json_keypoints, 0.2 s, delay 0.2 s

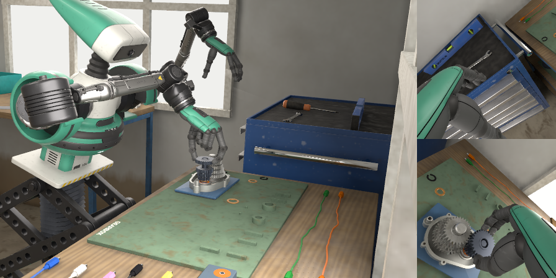R 512 -91 99, 0 0 -100, 100 6 0, 41, tips 15 19 124, 23 75 125, 6 75 125, -10 42 56, -22 42 51. L 379 330 266, 0 0 -100, -100 0 0, 96, tips 15 12 123, 21 -106 124, 4 -106 125, -13 -107 122, -28 -104 102. Base. Camera 962 -1169 422, -37 90 -23, 92 39 5
{"right": {"points": [512.9, -91.5, 219.2, 481.7, -93.2, 99.4, 543.1, -89.7, 99.1], "thumb": [14.7, 18.7, 124.4], "index": [23.3, 75.1, 125.2], "middle": [5.8, 75.3, 125.3], "ring": [-10.4, 42.0, 56.0], "little": [-21.9, 41.7, 50.8]}, "left": {"points": [379.4, 330.0, 385.8, 321.3, 329.9, 265.8, 437.3, 329.9, 265.8], "thumb": [15.0, 12.0, 123.1], "index": [21.1, -105.7, 124.2], "middle": [4.0, -106.2, 125.3], "ring": [-12.5, -106.9, 121.5], "little": [-28.1, -104.4, 102.2]}, "base": [0.0, 0.0, 0.000]}

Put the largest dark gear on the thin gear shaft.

{"right": {"points": [513.0, -91.8, 202.9, 488.3, -93.0, 83.0, 536.7, -90.2, 82.8], "thumb": [14.6, 19.1, 124.4], "index": [23.4, 75.1, 125.2], "ring": [-10.4, 42.1, 56.0], "little": [-21.4, 41.3, 51.6]}, "left": {"points": [379.4, 329.7, 385.6, 321.3, 329.7, 265.7, 437.3, 329.7, 265.6]}}
